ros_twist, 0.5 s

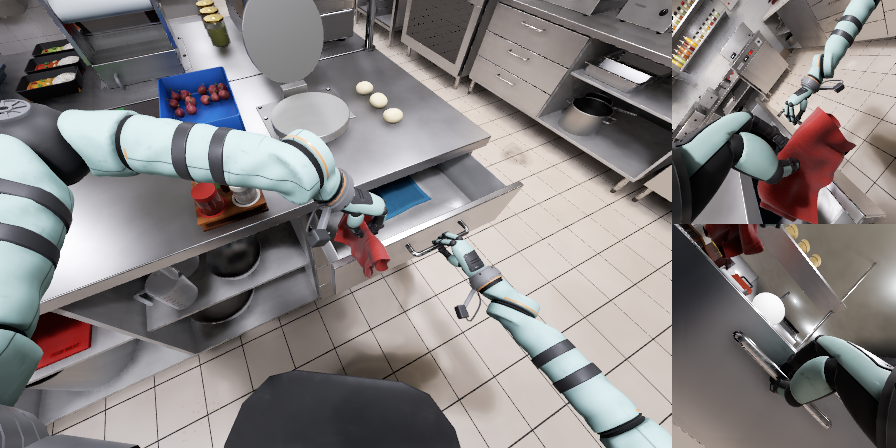R 504 -201 768, 67 41 -62, 53 32 78, 0, tips 13 34 102, 18 41 105, 4 37 102. L 422 -14 922, 0 -1 -100, -39 92 -1, 2, tips 14 -31 103, 18 -46 105, 3 -46 104. Base. Head 6 46. Camera 160 8 1322, 56 7 -82, 10 -100 -2

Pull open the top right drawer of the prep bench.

right_twist: {linear: {x: -0.084, y: -0.051, z: 0.000}, angular: {x: 0.00, y: 0.00, z: 0.00}}
right_gripper: {position: 0.000}
right_thumb: {thumb_x: 0.000, thumb_y: 0.000, thumb_z: 0.000}
right_index: {index_x: 0.000, index_y: 0.000, index_z: 0.000}
right_middle: {middle_x: 0.000, middle_y: 0.000, middle_z: 0.000}
left_twist: {linear: {x: 0.000, y: -0.001, z: 0.000}, angular: {x: 0.00, y: 0.00, z: 0.00}}
left_gripper: {position: 0.000}
left_thumb: {thumb_x: 0.000, thumb_y: 0.000, thumb_z: 0.000}
left_index: {index_x: 0.000, index_y: 0.000, index_z: 0.000}
left_middle: {middle_x: 0.000, middle_y: 0.000, middle_z: 0.000}
cmd_vel: {linear: {x: 0.000, y: 0.000}, angular: {z: 0.000}}
head: {pan: 0.00, tilt: 0.00}
